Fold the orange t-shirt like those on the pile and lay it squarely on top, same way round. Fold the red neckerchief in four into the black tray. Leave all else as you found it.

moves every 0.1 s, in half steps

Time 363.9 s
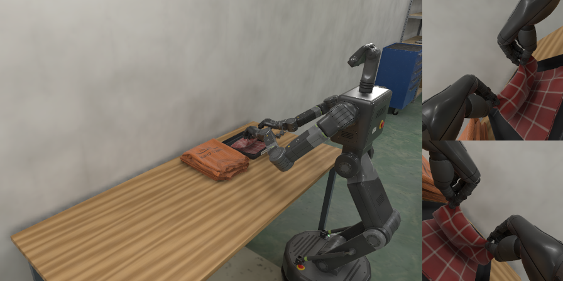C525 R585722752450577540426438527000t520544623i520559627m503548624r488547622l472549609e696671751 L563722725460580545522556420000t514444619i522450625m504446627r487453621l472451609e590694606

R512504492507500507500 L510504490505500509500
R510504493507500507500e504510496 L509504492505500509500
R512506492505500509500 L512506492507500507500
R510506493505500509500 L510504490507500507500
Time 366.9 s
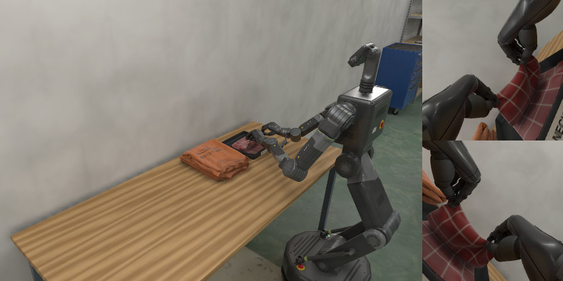C525 R588723750438559551440422517000t520545623i520559627m503548624r488547622l472549609e700680746 L565723723447564556509570429000t514444619i522450625m504446627r487453621l472451609e607706602

R484472512 L482474513497504497500
R484472512497502497500 L482472513
R482474513 L480472513497502497500
R482472513499502499500 L481474515499502496500
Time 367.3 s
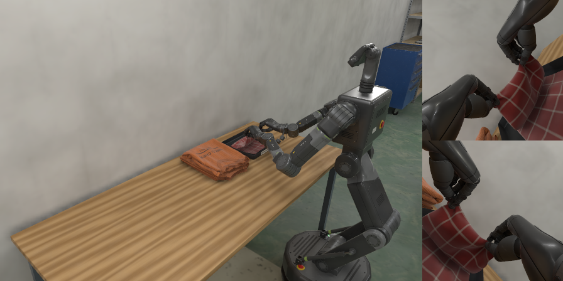C525 R584718753440561551438424519000t520545623i520559627m503548624r488547622l472549609e697677748 L561718726449566555510568428000t514444619i522450625m504446627r487453621l472451609e599701604

R482476513497502497500 L481474515499502496500
R482474513 L481474515497502497500
R481472515497500497500 L480474516
R481474515497500497500 L480474516497500497500
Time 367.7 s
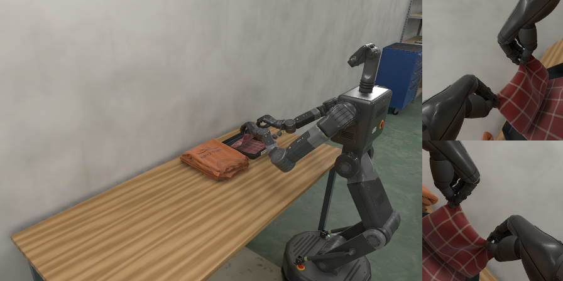C525 R580713756442564550437425521000t520545623i520559627m503548624r488547622l472549609e695674748 L557713730451567555510567427000t514444619i522450625m504446627r487453621l472451609e592695607

R482476516497502497500e483478505 L482476516497502497500
R482476516497502497500 L478474515497502497500
R480476516497502497500 L480478516497502497500
R478478515497500497500 L478478518497500497500
